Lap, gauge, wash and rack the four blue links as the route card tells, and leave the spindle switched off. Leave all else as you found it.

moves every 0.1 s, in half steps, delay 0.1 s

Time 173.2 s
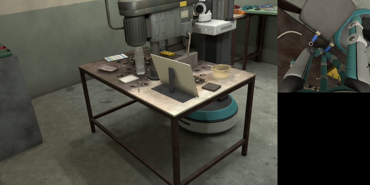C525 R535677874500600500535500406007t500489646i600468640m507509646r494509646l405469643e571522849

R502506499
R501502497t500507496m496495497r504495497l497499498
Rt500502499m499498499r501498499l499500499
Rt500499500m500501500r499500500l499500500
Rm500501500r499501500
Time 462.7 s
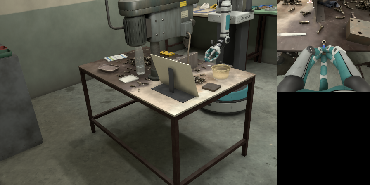C525 R627681768431552449498569572011t500486648i513496648m508511647r492510647l487496647e674548815

Rt500504498i495501497m498498498r502497498l503501498
Rt500510495i487504494m494492494r506492493l510504493
Rt500513494i483506491m491488491r508489490l514505490
Ri483506490m490488490r509488490l515505490
Rt500513493i481506488m489487489r510486489l516505489
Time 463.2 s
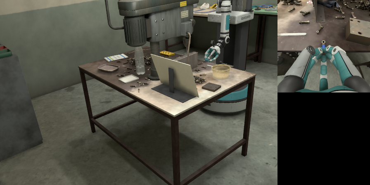C525 R627681768431552449498569572007t500488646i512496647m508510646r494508646l489496646e674548815

Rt500514492i480507487m488485488r511485488l518506488
hold
hold
hold
hold
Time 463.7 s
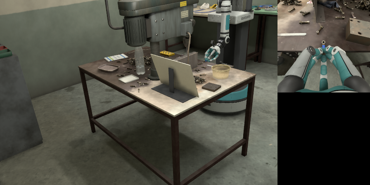C525 R627681768431551449498569572006t500489646i511496647m508509646r494508646l489496646e674548815

hold
hold
hold
hold
hold
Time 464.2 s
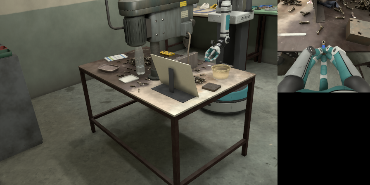C525 R627681768431551449498569572006t500489646i511496647m508509646r494508646l489496646e674548815

hold
hold
hold
R501494504
R501484504
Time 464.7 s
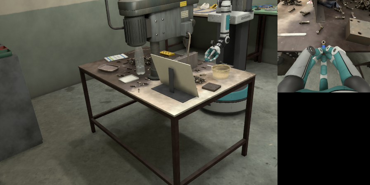C525 R627681768431551449498569572006t500489646i511496647m507509646r494508646l489496646e674548815

R503470503t500511493i484507490m489488490r510487490l516504490
R501458504t500509495i487506492m491490492r508489492l513503492
R495456504499500498500
R484458503501500497500
R457464498504500494500
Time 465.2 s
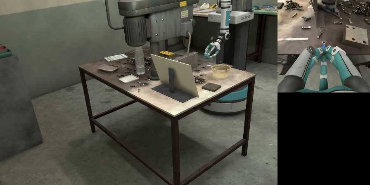C525 R627672768432552449499569572007t500488647i511497647m507510646r494508646l489496646e675540818

R430474494508500491500
R409484493509500490500
R403490489511498490500
R412490483508498491500t500510494i486506491m490489491l514504491
R429492478504498494500t500512493i484506490m489487490r510487490l516505490
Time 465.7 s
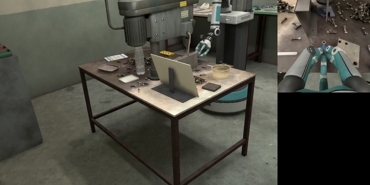C525 R605667765437562453504563578007t500488647i511497647m507510646r494508646l489496646e662534827

R447496474503500497500t500510494i486506491m491489491r509489491l514505491
R459496472t500509495i487506492m491489492r509490492l513504492
R471496478
R483498487
R492498496
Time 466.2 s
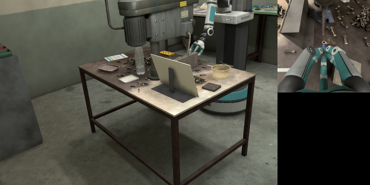C525 R593667758438564455505561579007t500489646i511497647m507510646r494509646l489496646e656536828

hold
hold
hold
hold
hold
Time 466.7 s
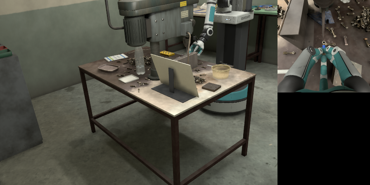C525 R592667758438564455505561579007t500489646i511497647m507510646r494509646l489496646e655537828

hold
hold
hold
hold
hold
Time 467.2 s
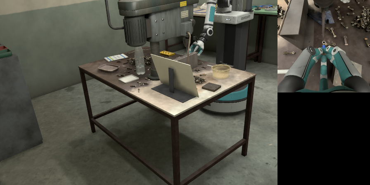C525 R592667758438564455505561579007t500489646i511497647m507510646r494509646l489496646e655537828

hold
hold
hold
hold
hold
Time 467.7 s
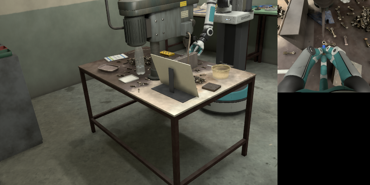C525 R592667758438564455505561579007t500489646i511497647m507510646r494509646l489496646e655537828

hold
Rm491488491l513505492
hold
hold
hold
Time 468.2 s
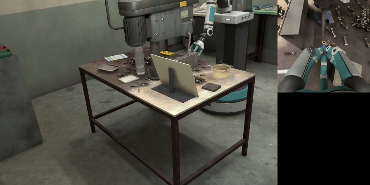C525 R592667758438564455505561579007t500489646i511497647m507510646r494509646l489497646e655537828

hold
hold
hold
hold
hold
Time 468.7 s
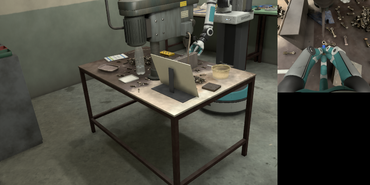C525 R592667758438564455505561579007t500489646i511497647m507510646r494509646l489497646e655537828

hold
hold
hold
hold
hold
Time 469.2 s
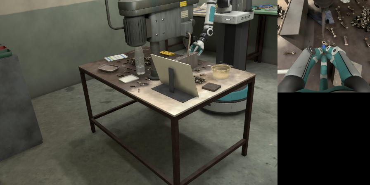C525 R592667758438564455505561579007t500489646i511497647m507510646r494509646l489497646e655537828

hold
hold
hold
hold
hold
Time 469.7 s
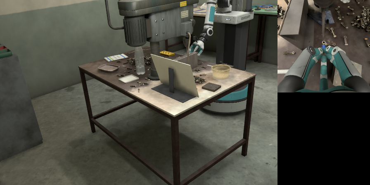C525 R592667758438564455505561579007t500489646i511497647m507510646r494509646l489497646e655537828

hold
hold
hold
hold
Ri488506492m490488490r508489492
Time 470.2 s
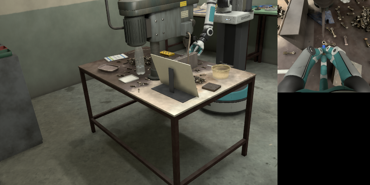C525 R592667758438564455505561579007t500489646i511497647m507510646r494509646l489497646e655537828

hold
hold
hold
hold
hold
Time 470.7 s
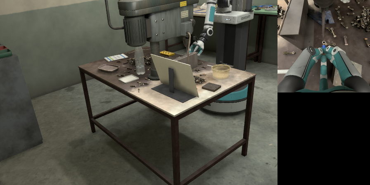C525 R592667758438564455505561579007t500489646i511497647m507510646r493509646l489497646e655537828

hold
hold
R495498498498498501500
R489498493497496503500
R487498492498494505500
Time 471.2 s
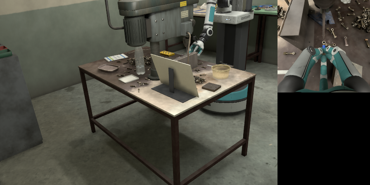C525 R591667757438563453504562579007t500489646i511497647m507510646r493509646l489497646e655537828

R489494493
R494488496499498503500
R498484501
R501484502
R501482502
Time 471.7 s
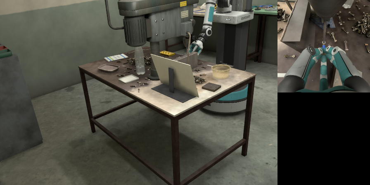C525 R589665756438561451500562578007t500489646i511497647m507510646r493509646l489497646e654538829

R501484502
R501488502
hold
hold
hold
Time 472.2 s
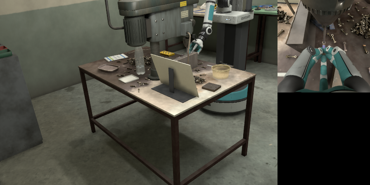C525 R590663755438561451500562578007t500489646i511497647m507510646r493509646l489497646e655536830

hold
hold
hold
Ri488506493r509490492l514505491
hold
